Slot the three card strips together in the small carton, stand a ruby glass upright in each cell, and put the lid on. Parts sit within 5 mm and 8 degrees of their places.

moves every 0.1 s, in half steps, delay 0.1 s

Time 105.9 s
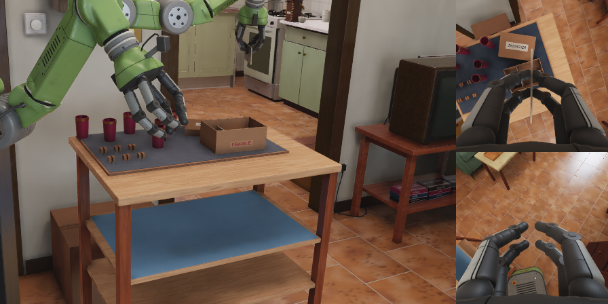C520 R480575489558578476458503409010t518487647i518513646m482513646r482487646e394585514 L521571706495594535599500513000t518505646i518493646m482494646r482506645e461543651

hold
hold
hold
hold
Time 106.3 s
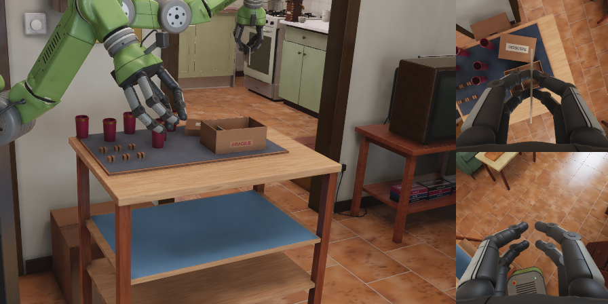C520 R480574492558578475458502409010t518487647i518513646m482513646r482487646e394585515 L520572709495594534599500514000t518505646i518493646m482494646r482506645e462543651

hold
hold
hold
R497502500 L497500500
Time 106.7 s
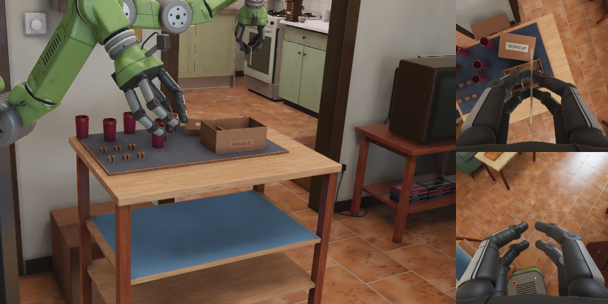C520 R480575490558578475458502409010t518487647i518513646m482513646r482487646e394585514 L520571708495594534599500513000t518505646i518493646m482494646r482506645e462543651

R499510496e503510500 L499508496e501510499
R500522494e504522499 L498518493e501522499
R499532496e503534500 L497530494e503532500
R497540497e500540500 L497538497e500538500
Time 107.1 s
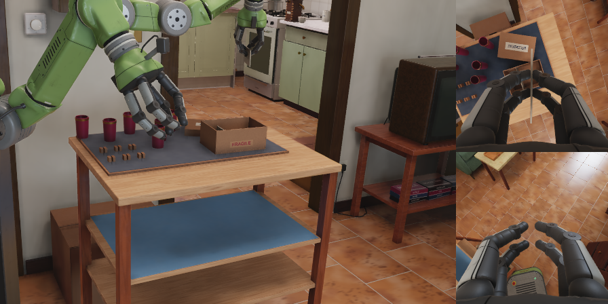C520 R480577491558578475458502409010t518487647i518513646m482513646r482487646e394587514 L520574708495594534599500513000t518505646i518493646m482494646r482506645e462546651

R497548500e496544501 L497548500e500544500
R496548501e496546501 L496548501e500546500
R496546499e500546500 L496544499e501546499
R497544497e503544500 L497542497e501544499
